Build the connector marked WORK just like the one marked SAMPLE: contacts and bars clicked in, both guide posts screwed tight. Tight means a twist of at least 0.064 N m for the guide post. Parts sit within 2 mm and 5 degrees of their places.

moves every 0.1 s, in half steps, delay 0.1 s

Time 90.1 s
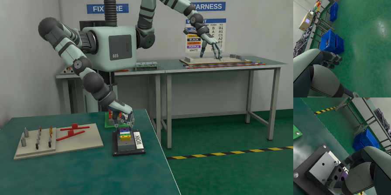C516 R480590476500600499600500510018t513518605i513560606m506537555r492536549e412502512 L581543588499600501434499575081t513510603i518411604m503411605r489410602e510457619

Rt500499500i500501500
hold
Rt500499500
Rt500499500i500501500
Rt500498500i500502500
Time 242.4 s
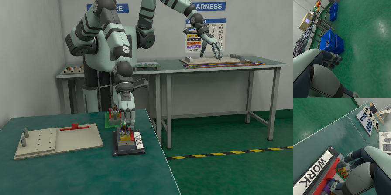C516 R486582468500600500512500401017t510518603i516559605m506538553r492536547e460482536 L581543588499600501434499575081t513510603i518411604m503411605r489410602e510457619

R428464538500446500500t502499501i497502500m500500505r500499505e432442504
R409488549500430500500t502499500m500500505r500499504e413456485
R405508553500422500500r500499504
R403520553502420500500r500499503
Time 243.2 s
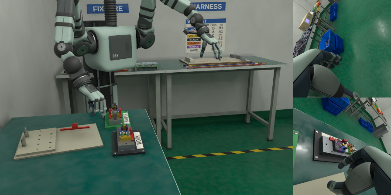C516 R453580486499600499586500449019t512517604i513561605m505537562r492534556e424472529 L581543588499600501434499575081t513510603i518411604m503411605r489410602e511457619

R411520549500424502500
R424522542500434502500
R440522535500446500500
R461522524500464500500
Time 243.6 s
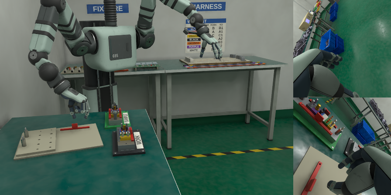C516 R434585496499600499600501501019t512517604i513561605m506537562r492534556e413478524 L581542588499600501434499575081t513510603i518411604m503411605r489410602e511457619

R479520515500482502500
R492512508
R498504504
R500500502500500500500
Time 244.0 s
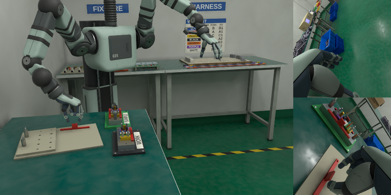C516 R428589499499600499598502518019t512517604i513561605m506537562r492534556e412482521 L581543588499600501434499575081t513510603i518411604m503411605r489410602e511457619

hold
R500500502
R502508502
R504516502
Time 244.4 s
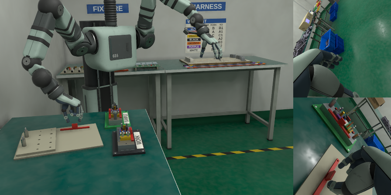C516 R428590499499600499598501518019t512517604i513561605m506537562r492534556e411483521 L581542588499600501434499575081t513510603i518411604m503411605r489410602e511457619

R504520502
R502516502500500498500
R500508502
R500502502
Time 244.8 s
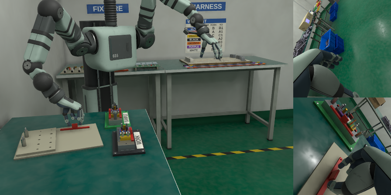C516 R429593499499600499598501518019t512517604i513561605m506537562r492534556e411486519 L581543588499600501434499575081t513510603i518411604m503411605r489410602e511457619

hold
Rt500501500i499499500
Rt500504500i499496500
Ri500495500
Rt500504500i500495500
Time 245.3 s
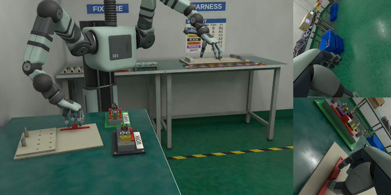C516 R429594499499600499598501518018t512518604i512560605m506537562r492534556e411486519 L581542588499600501434499575081t513510603i518411604m503411605r489410602e511457619

Rt500503500i500495500
Rt500503500i500495500
Rt500503500i500495500
Rt500501500i500497499
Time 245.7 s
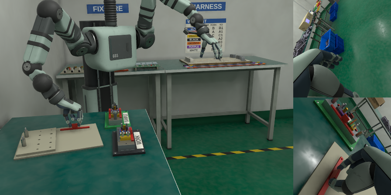C516 R429594499500600499598501518011t513522604i513554606m506537562r492534556e411486519 L581542588499600501434499575081t513510603i518411604m503411605r489410602e511457619

Rt501506499i501494498m500500498r500500498
Ri501494498m500500497
Rt501508498i501493498r500500497
Rm500500497
Rm500500497r500500498
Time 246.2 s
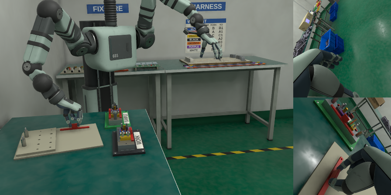C516 R429594499499600499598501518010t513523604i513553605m506537560r492534553e411486519 L581543588499600501434499575081t513510603i518411604m503411605r489410602e511457619

Rr500500498
Rm500500497r500500498
R502496502
R508484496500504500500m500500498r500501498
R519472489500514500500
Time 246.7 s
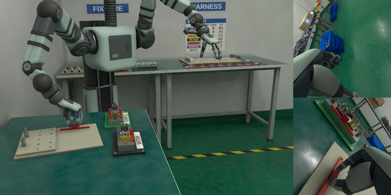C516 R429594499499600499598501518010t513523604i513553605m506537556r492534551e411486519 L581542588499600501434499575081t513510603i518411604m503411605r489410602e511457619

R539470474498536500500
R558474463498560500500
R568478456500572500500m500500499r500501499
R573480454500574500500
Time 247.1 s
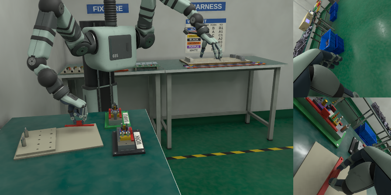C516 R436589493499600499600500493010t513523604i513553605m506537555r492535549e413481522 L581542588500600501434499575081t513510603i518411604m503411605r489410602e511457619

R573482452500576500500
R571482452498576500500
R571484452498576500500
R573484452500576500500
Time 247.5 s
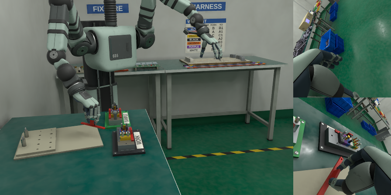C516 R453585481499600499577500436010t513523604i513553605m506537554r492536548e427475527 L581543588500600501434499575081t513510603i518411604m503411605r489410602e511457618

R573484452500576500500
R568486456498574500500
R560492459498566500500
R550498467500554500500
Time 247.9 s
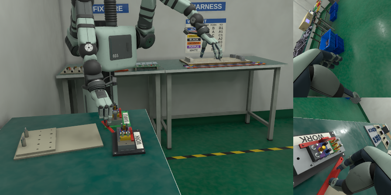C516 R467582472499600499540500408010t513523604i513553605m506537554r492536548e443475531 L581543588499600501434499575081t513510603i518411604m503411605r489410602e510457619

R531506478500536500500
R517510487500518498500
R504508494
R500502500498502500500
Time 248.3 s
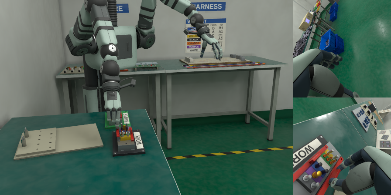C516 R475583467500600500513500401010t513523604i513553605m506537554r492536548e453480532 L581543588499600501434499575081t513510603i518411604m503411605r489410602e510457619

R498498502
hold
hold
hold
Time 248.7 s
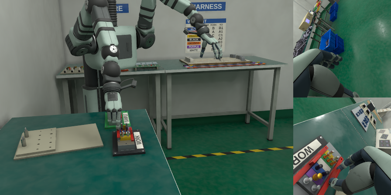C516 R475583467500600499512499401010t513523604i513553605m506537554r492536548e453480532 L581543588499600500434499575081t513510603i518411604m503411605r489410602e510457619

hold
R496498500
hold
hold
hold
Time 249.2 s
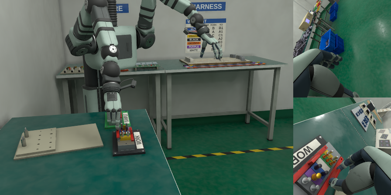C516 R475583466500600499512499401010t513523604i513553605m506537554r492536548e453480532 L581543588499600501434499575081t513510603i518411604m503411605r489410602e510457619

R500504502500500496500
R500508502500500494500
R500510502
R500506502500500498500
R500506502
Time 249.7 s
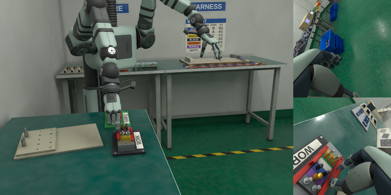C516 R475585466502600499512499401010t513523604i513553605m506537554r492536548e452481531 L581543588499600501434499575081t513510603i518411604m503411605r489410602e510457619

R500506502
R500506502
R500506502
hold
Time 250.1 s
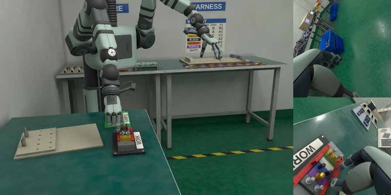C516 R475586466503600499512499401010t513523604i513553605m506537554r492536548e453482530 L581543588499600501434499575081t513510603i518411604m503411605r489410602e510457619

hold
R498498502
hold
Rt500509498i501492498
Rt501516495i502486495
Rt501520493i503481493
R498502500m500501499r500500499
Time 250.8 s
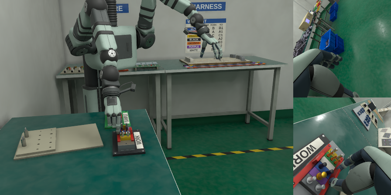C516 R475587466503600499512499401009t513524604i513553605m506537554r492536548e453483530 L581543588499600501434499575081t513510603i518411604m503411605r489410602e510457619

R498504500t502519494
R498508502
R498514502
R498516502
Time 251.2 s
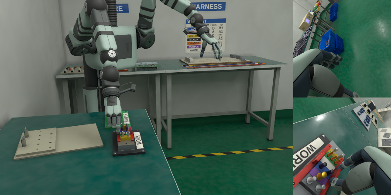C516 R475587466503600499512499401009t513524604i513552605m506538553r492536547e453483530 L581543589499600500434499575081t513510603i518411604m503411605r489410602e510457619

R498518502
hold
hold
hold
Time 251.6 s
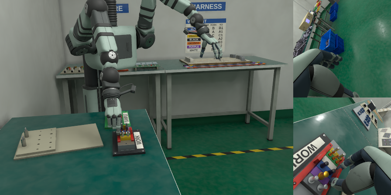C516 R475588466503600499512498401009t513523604i513552605m506538553r492536547e453484529 L581543589499600500434499575081t513510603i518411604m503411605r489410602e511457618

hold
hold
R498508502
R498504502t501515496i502487496
R498504502t501505499i501495499
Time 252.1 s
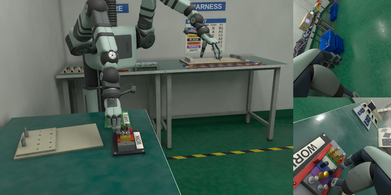C516 R475588466503600499512498401009t513523604i513552605m506538553r492536547e453484529 L581543589499600500434499575081t513510603i518411604m503411605r489410602e511457618

R498504502t500499500i500501500
hold
Ri500501500
Rt500499500i500501500
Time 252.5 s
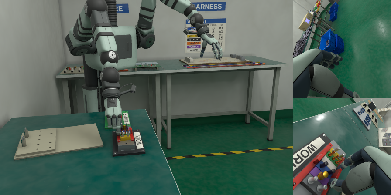C516 R475588466503600499512499401012t513521604i513553605m506538553r492536547e453484530 L581543588499600500434499575081t513510603i518411604m503411605r489410602e511457619

Rt500498500i500503500
Rt500495500i500508500m500499502r500499502
Rt500494500i500509500m500500505r500499504
Rt500494500i500509500r500498505
Rt500495500i499507500m499500505r500499505
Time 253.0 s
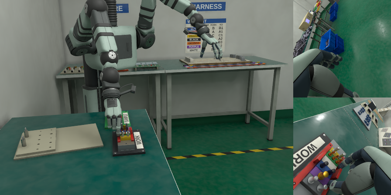C516 R475589466503600499512499401018t513518604i513560605m506537556r492535550e453484530 L581543588499600500434499575081t513510603i518411604m503411605r489410602e510457619

Rm499499504r500499504
Rt500500501i500502500m500499504r500500503
Rt501509499i501493500m500499502r500500501
Rt501517497i502485498m500500498r500500498
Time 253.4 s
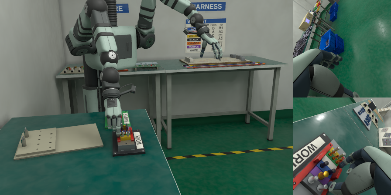C516 R475589466503600499512499401022t513515604i513564605m505537561r492534555e453484530 L581543588499600500434499575081t513510603i518411604m503411605r489410602e510457619

Rt502522495i502481496m500500497
R498500502t501515496
R498488500t500510498i500493499m500500497r500500498
R500474500t500506499i500497500r500500498
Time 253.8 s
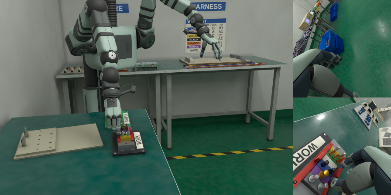C516 R475589466503600500512499401008t513524603i514554604m505536559r492534553e453484530 L581543588499600500434499575081t513510603i518411604m503411605r489410602e510457619

R500460500t500504499i500499500m500500497r500500498
R498450500t500503500i500501500m500500497r500500498
R498458502t500504500i500499500m500501498r500501498
R500476502t499492501i499506501m500500507r500500505
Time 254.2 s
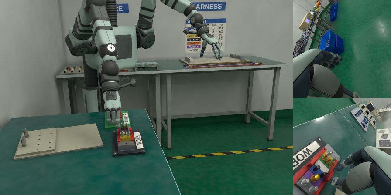C516 R475581466503600499512499401006t513527603i513554604m505537555r492534550e451479532 L581542588499600500434499575081t513510603i518411604m503411605r489410602e510457619

R500488500t499491501i499507501r500499505
Rr500500505
Rt500496500m500500502
hold
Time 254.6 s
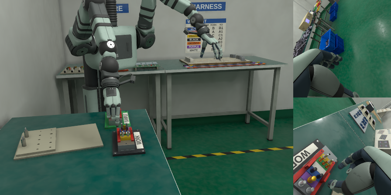C516 R475579466503600499512499401017t512519605i512561605m505536562r492533555e451477533 L581543588499600501434499575081t513510603i518411604m503411605r489410602e510457619

hold
Rt500495501i501506501m500500506
Rt500486501i501515501m499506521
Rt500477500i503522500m498527538
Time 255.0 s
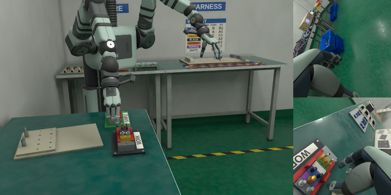C516 R475579466503600499512499401026t512513605i513567606m505536570r492534555e451477533 L581543588499600500434499575081t513510603i518411604m503411605r489410602e510457619

Rt501477498i505521498m500546536
Rt501484498i505512498m502543522
Ri504506498m501528505
Rm500515500
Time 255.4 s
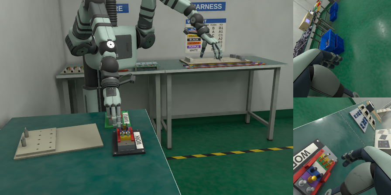C516 R475579466503600499512499401079t513491604i518587605m505579606r492534555e451477533 L581543588499600501434499575081t513510603i518411604m503411605r489410602e510457619

hold
hold
R498490502m500501500
R498482502
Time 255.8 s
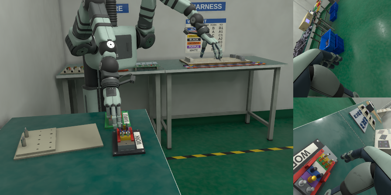C516 R475579466503600499512499401081t513490603i519586605m505589605r492534555e451477533 L581543588499600501434499575081t513510603i518411604m503411605r489410602e510457619

R500474502
R496474502
R476484501500498500500
R450496497t500501500i501500500m500499500
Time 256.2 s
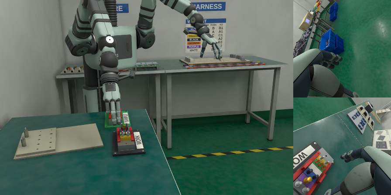C516 R473574466503600499513499401081t513490603i519586605m505589605r492534555e448474535 L581543588499600500434499575081t513510603i518411604m503411605r489410602e510457619

R422504494500496502500t500504501i500497500m500495500
R404506493500494502500t499508501i500493500m500492500
R394506494500494500500t499510501i500492499m500489500
R392506494500494500500t500511501m500489500
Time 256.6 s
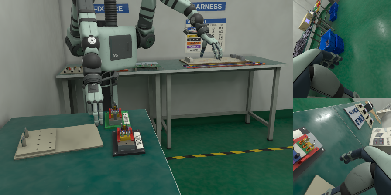C516 R457575465502600500515499401073t513495604i519579607m505583605r492534555e440472532 L581543588499600500434499575081t513510603i518411604m503411605r489410602e510457619

R392506494502494502500t500511500i500495499m500489500
R392506492500494502500t500510500i500493500m500489500
R394506492500494500500t500509500i500490500m500489500
R394506494500492500500t500510500i500489500m500489500
